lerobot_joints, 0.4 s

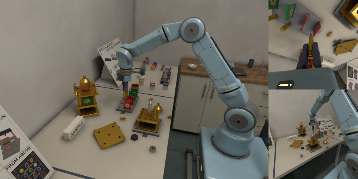R joints 21 35 16 88 -30 68 -66, 604 -108 139, 0 0 -100, -70 71 0, 12. Torso joints 508. Base. Camera 347 724 590, 22 -86 -46, -96 -26 3
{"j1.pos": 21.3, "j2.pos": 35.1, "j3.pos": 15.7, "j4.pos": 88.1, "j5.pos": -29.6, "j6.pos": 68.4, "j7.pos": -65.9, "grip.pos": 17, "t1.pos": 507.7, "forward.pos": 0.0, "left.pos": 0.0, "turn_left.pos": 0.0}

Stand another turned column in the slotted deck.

{"j1.pos": 16.9, "j2.pos": 24.6, "j3.pos": 17.6, "j4.pos": 102.2, "j5.pos": -26.5, "j6.pos": 64.3, "j7.pos": -57.6, "grip.pos": 0, "t1.pos": 507.7, "forward.pos": 0.0, "left.pos": 0.2, "turn_left.pos": 0.0}
